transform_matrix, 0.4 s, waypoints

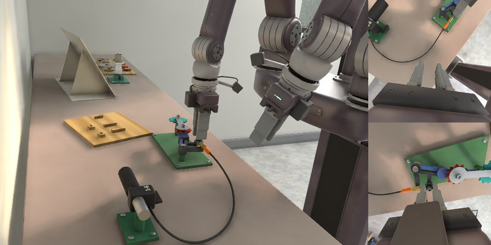R 347 -77 74, 0 0 -100, -5 -100 0, 18. L 316 159 163, 18 -34 -92, -89 -46 0, 30. Base. Camera 718 709 419, -36 -87 -34, -93 35 7
right matrix: 0.999 -0.052 0.001 0.347 -0.052 -0.999 0.004 -0.077 0.001 -0.004 -1.000 0.074; gripper: 0.018
left matrix: 0.427 -0.887 0.177 0.316 -0.817 -0.462 -0.345 0.159 0.388 0.002 -0.922 0.163; gripper: 0.030
base: 0.000 0.000 0.000

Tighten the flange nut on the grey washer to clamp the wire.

right matrix: 0.671 0.742 0.003 0.347 0.742 -0.671 0.000 -0.077 0.002 0.002 -1.000 0.074
left matrix: 0.427 -0.887 0.177 0.316 -0.817 -0.462 -0.344 0.159 0.387 0.002 -0.922 0.163
